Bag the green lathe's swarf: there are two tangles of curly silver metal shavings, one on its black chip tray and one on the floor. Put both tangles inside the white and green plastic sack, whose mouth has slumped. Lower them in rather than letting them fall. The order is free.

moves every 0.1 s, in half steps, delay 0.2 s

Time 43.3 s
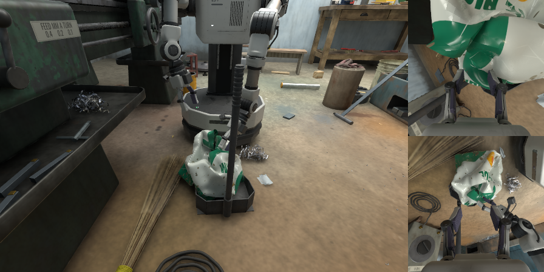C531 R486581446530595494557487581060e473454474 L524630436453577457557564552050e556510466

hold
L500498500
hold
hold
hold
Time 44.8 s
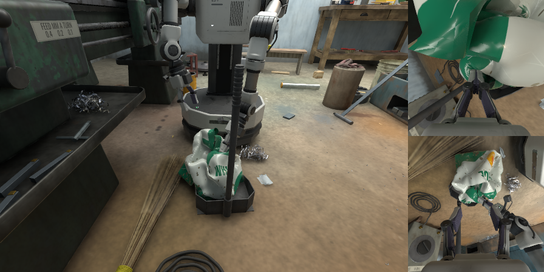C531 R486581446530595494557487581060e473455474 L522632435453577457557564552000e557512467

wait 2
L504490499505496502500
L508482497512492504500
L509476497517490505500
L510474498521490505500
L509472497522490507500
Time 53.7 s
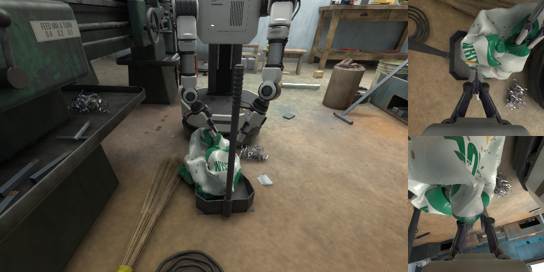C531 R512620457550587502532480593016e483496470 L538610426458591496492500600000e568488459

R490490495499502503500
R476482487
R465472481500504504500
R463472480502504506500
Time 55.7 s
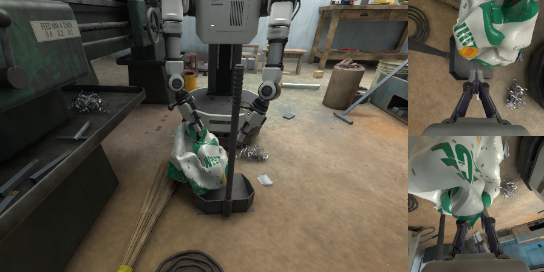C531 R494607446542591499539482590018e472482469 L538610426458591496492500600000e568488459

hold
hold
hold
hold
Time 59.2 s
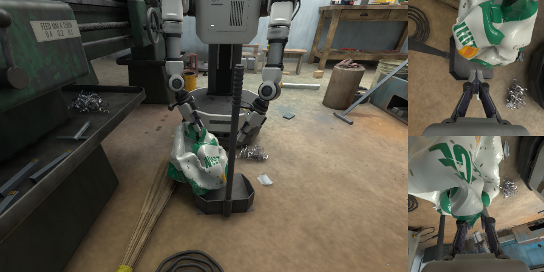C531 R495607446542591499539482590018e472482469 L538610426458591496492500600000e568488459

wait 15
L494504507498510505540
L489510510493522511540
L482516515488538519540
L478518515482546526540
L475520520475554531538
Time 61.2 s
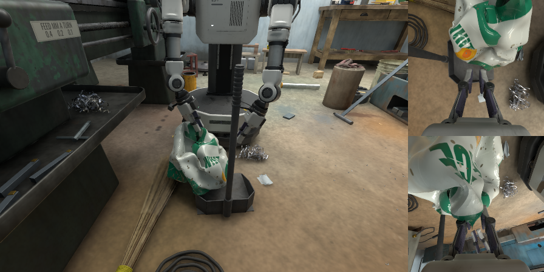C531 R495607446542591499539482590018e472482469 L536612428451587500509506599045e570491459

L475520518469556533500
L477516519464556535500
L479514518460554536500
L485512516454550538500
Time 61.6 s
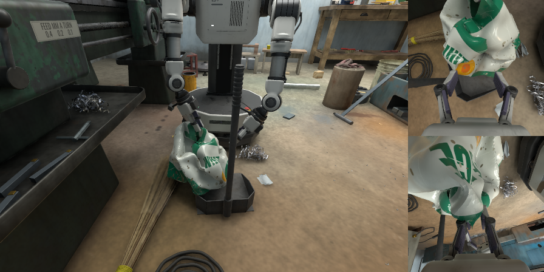C531 R494607446542591499539482590018e472482469 L531616431434575504540530587075e573501459

L486510514450548538500
L492508512447542537500
L495504510446538537500
L500502511443534536500
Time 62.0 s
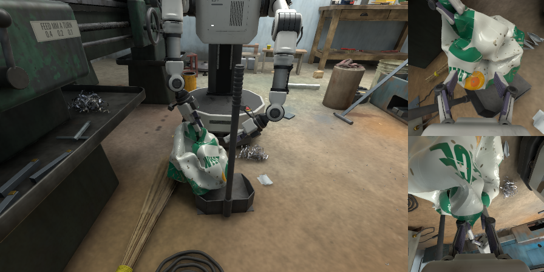C531 R495607446542591499539482590018e472482469 L529618433421561505551561561075e578512461

L502500510440530535500
L503500509443524530500
L505498509448520528500
L507498506458514520500
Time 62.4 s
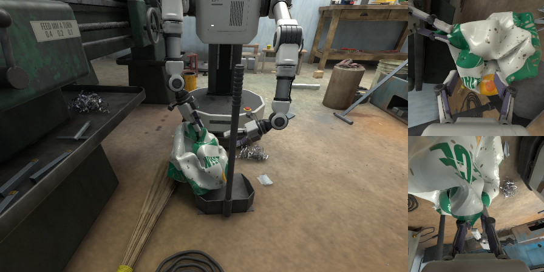C531 R495607446542591499539482590018e472482469 L529618435409542503541589518075e582522464

L507498506470510516500
L503498503484504508500
hold
hold
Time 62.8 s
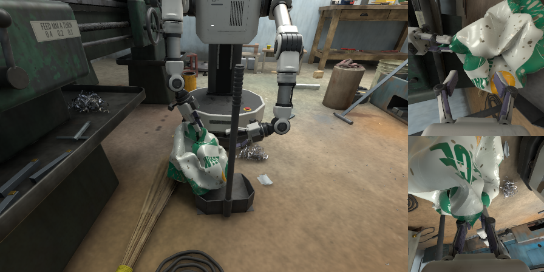C531 R495607446542591499539482590018e472482469 L530618436406534502534594500075e584527466

hold
hold
hold
hold
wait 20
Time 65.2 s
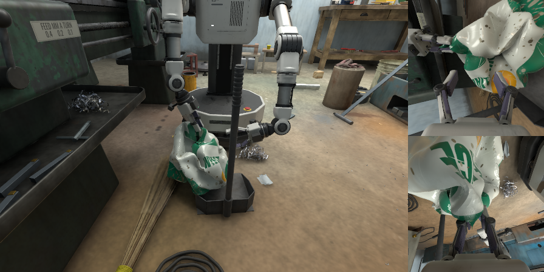C531 R495607446542591499539482590018e472482469 L530618436406534502534594500075e584527466

hold
hold
hold
hold
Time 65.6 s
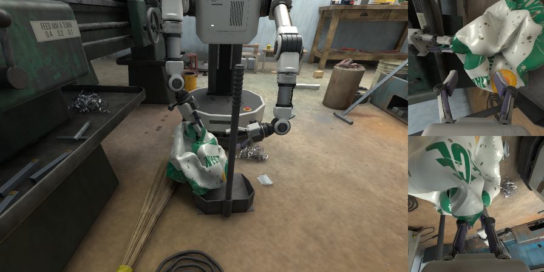C531 R495607446542591499539482590017e472482469 L530618436406534502534594500075e584527466

hold
hold
hold
hold
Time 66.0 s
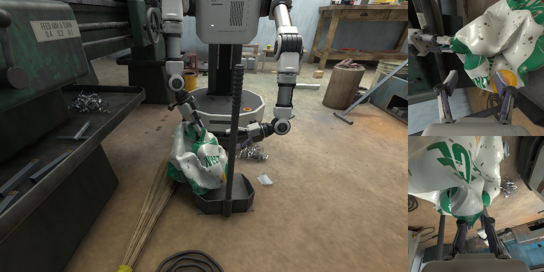C531 R495607446542591499539482590017e472482469 L530618436406534502534594500075e584527466

hold
hold
hold
hold
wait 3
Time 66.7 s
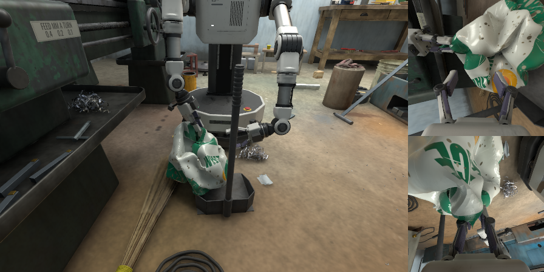C531 R495607446542591499539482590017e472482469 L530618436406534502534594500075e584527466

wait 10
L485506501500500500521
L470516500
L459522498499500498500
L459522498
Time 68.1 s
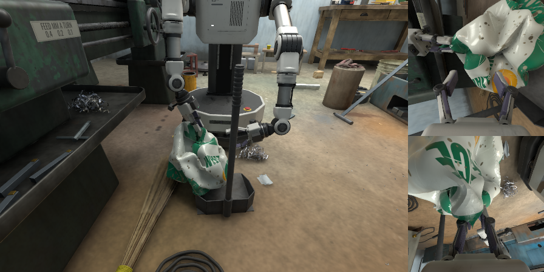C531 R495607446542591499539482590017e472482469 L528619436406534502534594500089e583530467

L461520499
L466516500
L468512499
L467510502
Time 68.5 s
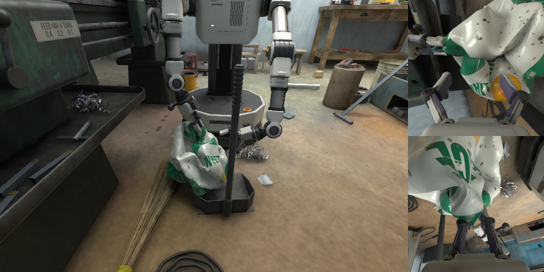C531 R495607446542591499539482590017e472482469 L520624435406534502534594500096e579536471

L467510502
L467510502
L468510501
L471508502
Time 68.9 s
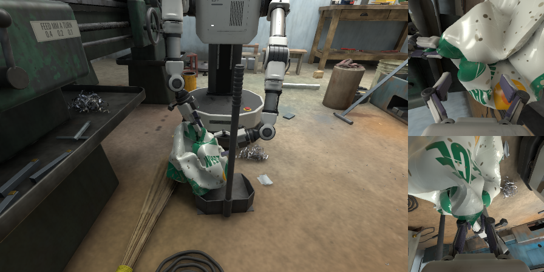C531 R495607446542591499539482590017e472482469 L514626435406534502534594500096e576541475

L484504502
hold
L499498503
hold
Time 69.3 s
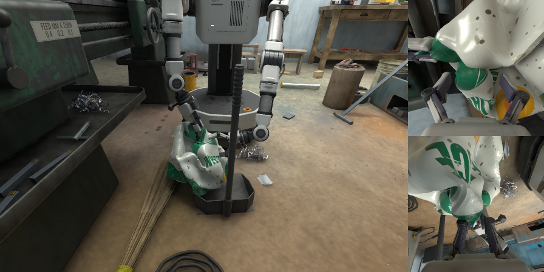C531 R494607446542591499539482590016e472482469 L510628435406534502534594500096e574546479

hold
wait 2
L501494504
hold
hold
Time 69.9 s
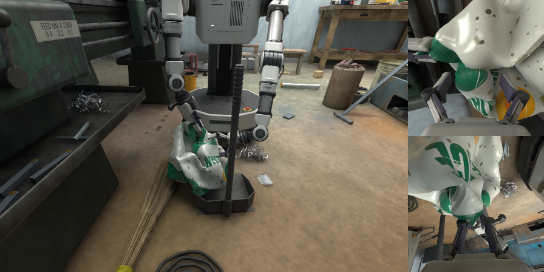C531 R494607446542591499539482590016e472482469 L509628436406534501534594500096e574545479

hold
hold
hold
hold
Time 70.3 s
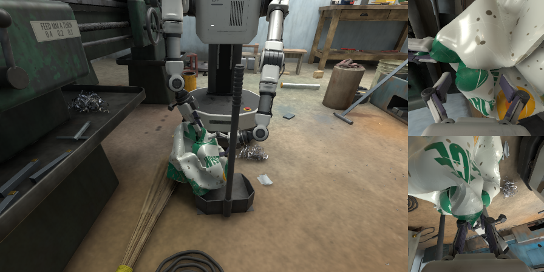C531 R495607446542591499539482590016e472482469 L509628436406534501534594500096e574544478

L501498502500500500460
L503498501498500501460
L503498501498500501460
L501496502500500500460
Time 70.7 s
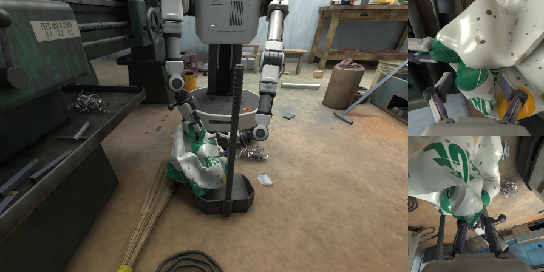C531 R495607446542591499539482590017e472482469 L510628435406534501534594499063e574545478

L499496503500500500490
L499496503500500500490
L501498502500500500490
L501498502500500500460
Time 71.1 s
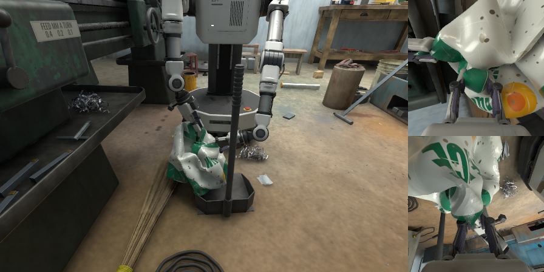C531 R494607446542591499539482590016e472482469 L510628435406534501534594499043e574545478

L501498502500500500490
L501496502500500500490
L501496502500500500490
L501496502500500500490
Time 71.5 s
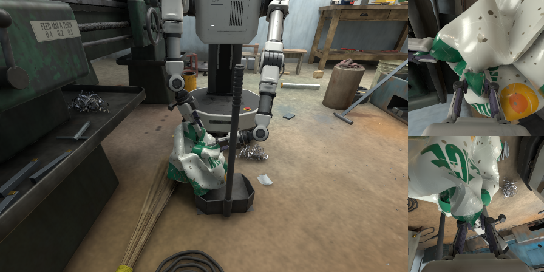C531 R494607446542591499539482590016e472482469 L510628435406534502534594499026e574545479

L501496502500500500490
L501496502500498500490
L501496502500498500490
hold
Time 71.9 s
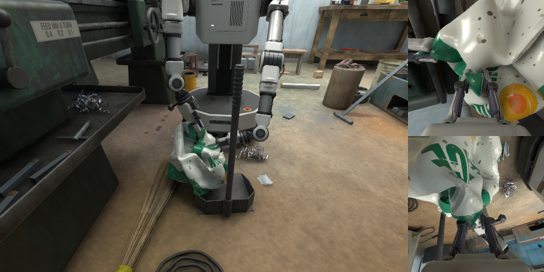C531 R495607446542591499539482590016e472482469 L510628435406534501534594499024e574545479

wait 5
L501498502
hold
hold
hold
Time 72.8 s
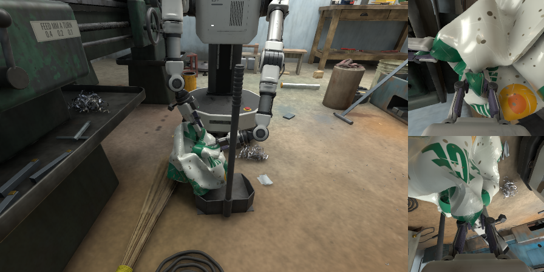C531 R494607446542591499539482590017e472482469 L510628435406534501534594500023e574545478

hold
hold
hold
hold
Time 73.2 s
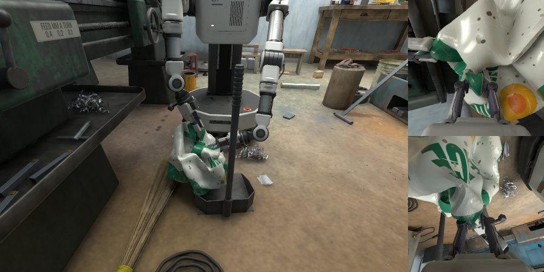C531 R495607446542591499539482590017e472482469 L510628435406534501534594500023e574545478

hold
hold
hold
hold
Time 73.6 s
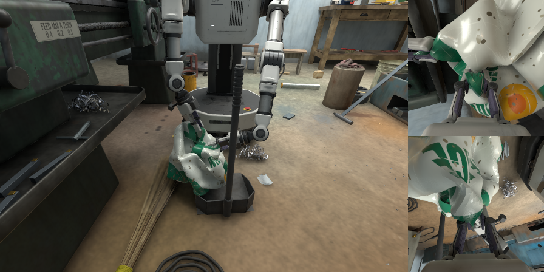C531 R495607446542591499539482590017e472482469 L510628435406534501534594500023e574545478

hold
hold
hold
hold
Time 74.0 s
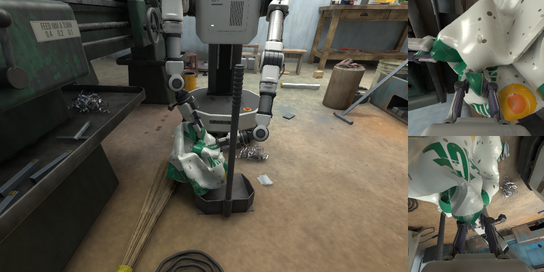C531 R494607446542591499539482590016e472482469 L510628435406534501534594500023e574545478

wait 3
R497500503 L508492499506498500500
R495500504497502499500 L516488496512498498500
R492502507497502497500 L521484492516496498500
R492502507496502495500 L523484492518496498500
R492502507 L525486493520494497500
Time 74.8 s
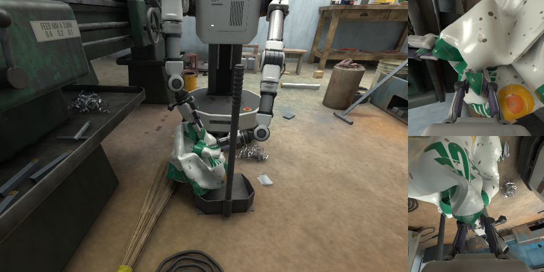C531 R494608447543590498540483590016e471482469 L512627435406535502535594506023e575542476

R492500507497500497500 L526484490520494497500
R492500507497500497500 L524484491519494499500
R492500507497500497500 L523484492519496499500
R493502505497502497500 L525486493520496497500
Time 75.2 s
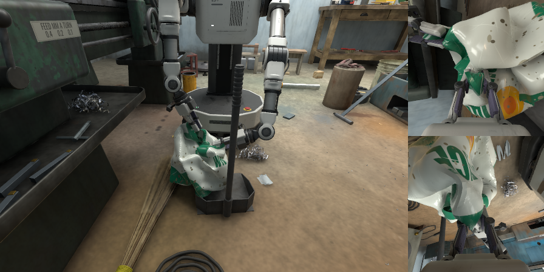C531 R492608448545589496539484590015e468483469 L516625433407536503536592518023e577539473

R493502505497502497500 L525484493520494497500
R492502507496502495494 L524484491518494498500
R492500507497500497494 L523484492519494499500
R492500507497500497495 L523486494520496497500
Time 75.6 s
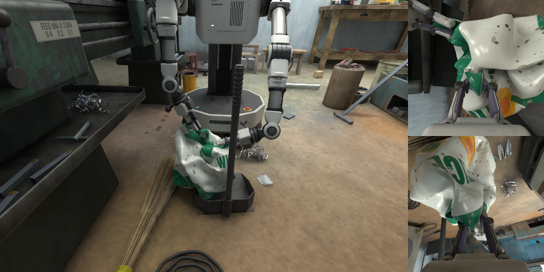C531 R491609448547588494540484590012e466484469 L520622431407537504536588531023e579536471

R492500507497500497500 L523486494518494498500
R492500507497502497500 L523488492518494498500
R491500505497502497500 L521490494520494497500
R491502505497502497500 L519490495520496497500
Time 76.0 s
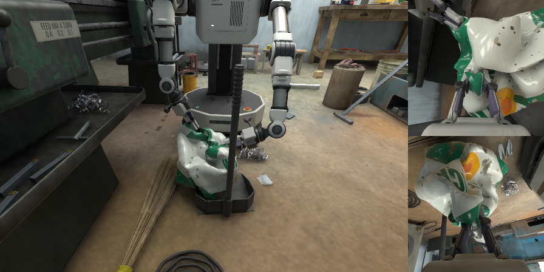C531 R489609450550586492540486591004e463485469 L525620429408538506536582544023e582533469

R493502505497500497500 L518490496520496497500
R496500506497500497490 L518492496518494496500
R497498503499500498500 L518492498519494495500
L518492496519494495500
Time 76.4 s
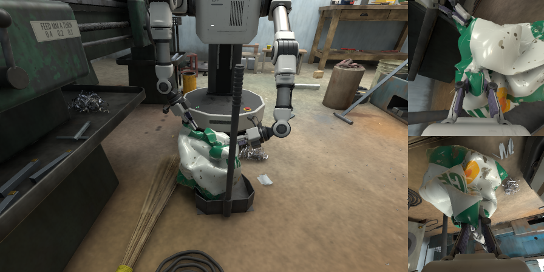C531 R488610450551585490540486591005e461486469 L528619428408538508537576554022e584533468

L518492496519494495500
L519492495518494496500
L519490495518494496500
L519492495518494496500
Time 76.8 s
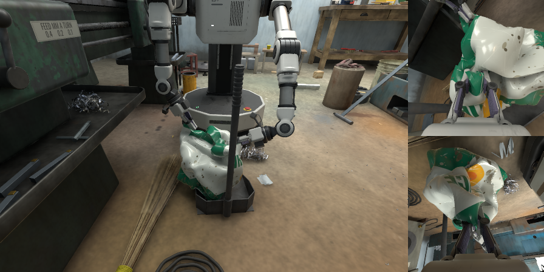C531 R488610450552585490539486591001e461486469 L531618428409540510536567565022e585531468

L521492494519494495500
L521492494519494495500
L521492494519494495500
R497498503 L523492494518494496500
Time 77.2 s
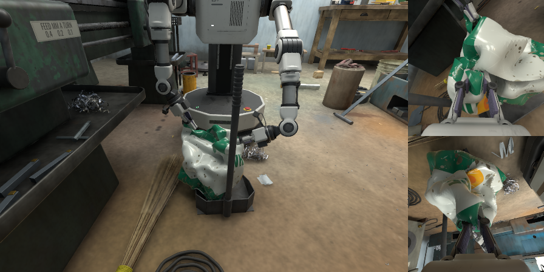C531 R488610450553585490539486591001e461486469 L534617427409540512535557574022e587531467

L523492494518494496500
L523492494517494494500
L525492493519494493500
L525492493519492493500
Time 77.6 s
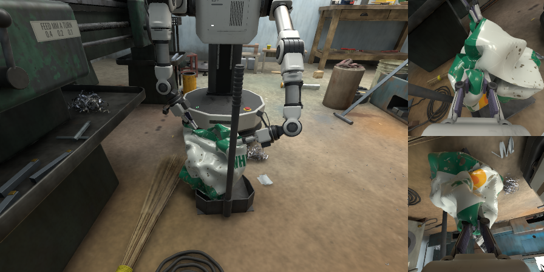C531 R488610450553584490539486591001e461486469 L537615426410541514534545583023e588532468

L527492492519492493500
L527492492517492494500
L529492491517494494500
L529492491517494494500
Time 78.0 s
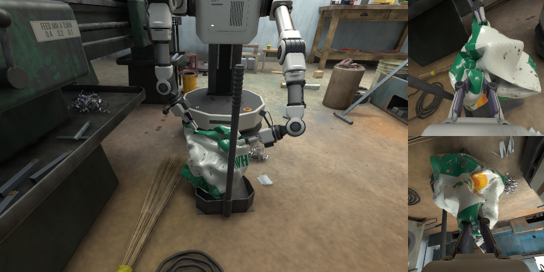C531 R489610450553584490539486591001e461486469 L539614425410541516532535588023e590532468

L526492490514494493500
L523494494
hold
hold
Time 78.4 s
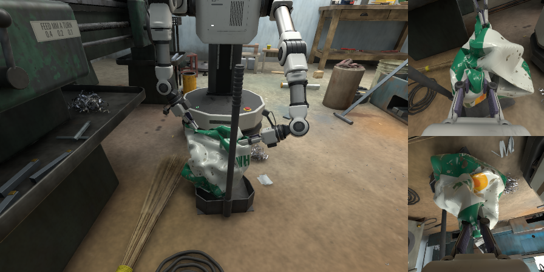C531 R489610450553584490538486591001e461486469 L542614424411541518529524593023e591533468

hold
hold
hold
hold
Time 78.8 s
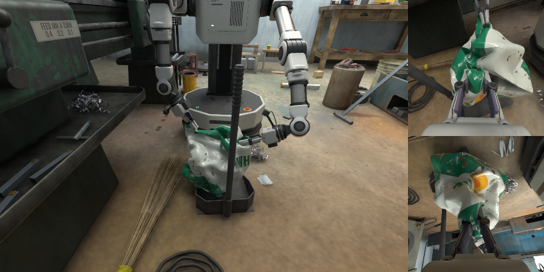C531 R489610450553584491538486591001e461486469 L542614424411541518529524593023e591533468

hold
hold
hold
hold
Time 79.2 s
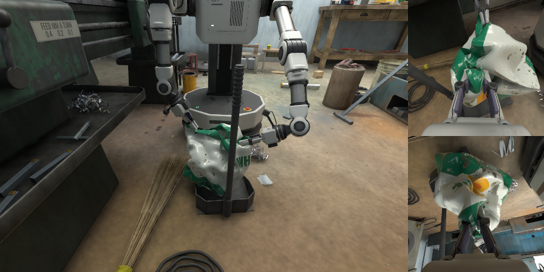C531 R489610450553584491538486591001e461486469 L542614424411541518529523593023e591533468

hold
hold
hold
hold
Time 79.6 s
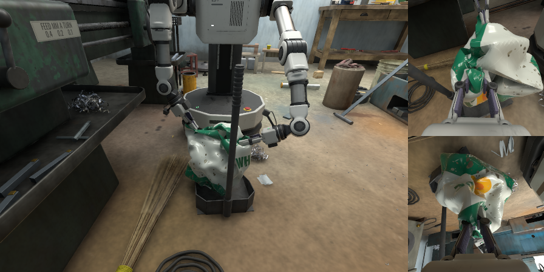C531 R489610450553584491538486591001e461486469 L542614424411541518529523593023e591533468

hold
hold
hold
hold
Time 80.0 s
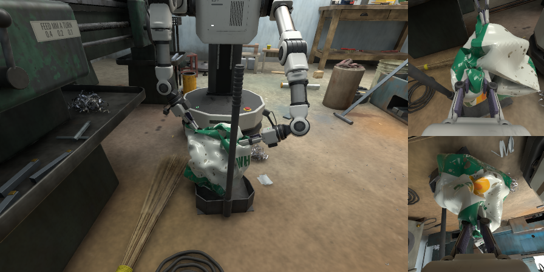C531 R489610450553584491538486591001e461486469 L542614424411541518529523593023e591533468

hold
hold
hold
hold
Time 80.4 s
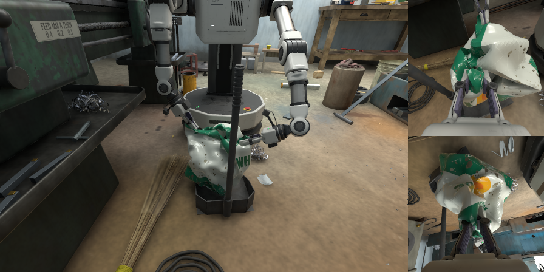C531 R489610450553584491538486591001e461486469 L542614424411541518529523593023e591533468

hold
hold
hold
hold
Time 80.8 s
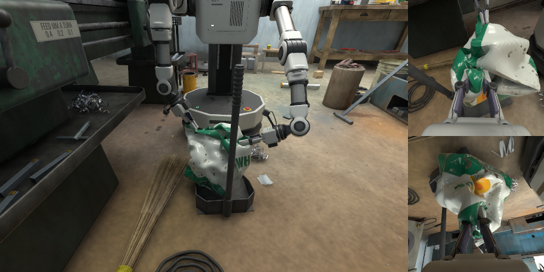C531 R489610450553584491538486591001e461486469 L542614424411541518529523593023e591533468

R500502504 L510504498
R510508505 L503512501
R518514504 L498518505
R522514502 L494518507
